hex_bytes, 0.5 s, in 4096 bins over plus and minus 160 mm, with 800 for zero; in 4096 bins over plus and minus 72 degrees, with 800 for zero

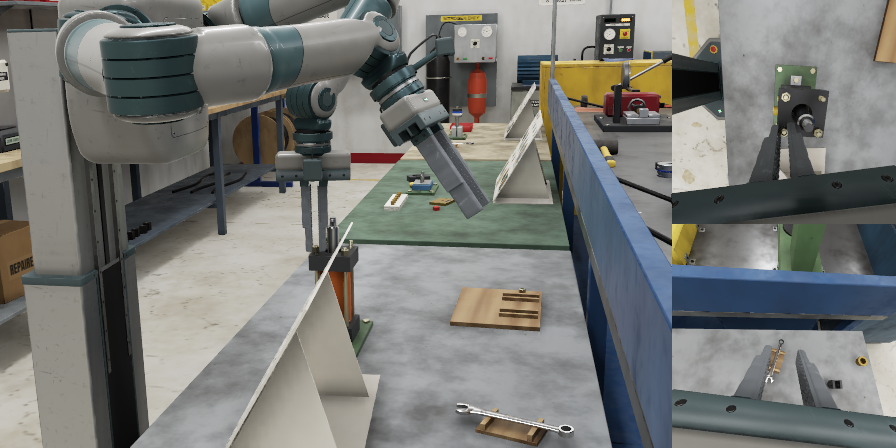R 180 229 1063, 54 82 -21, -36 0 -93, 38. L -46 368 1400, 0 100 0, 100 0 -2, 12. Base. Camera 561, -1 23 97, 100 3 0

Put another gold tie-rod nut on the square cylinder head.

800800800800800800B337F97FF8028027FEA17FFA800800800
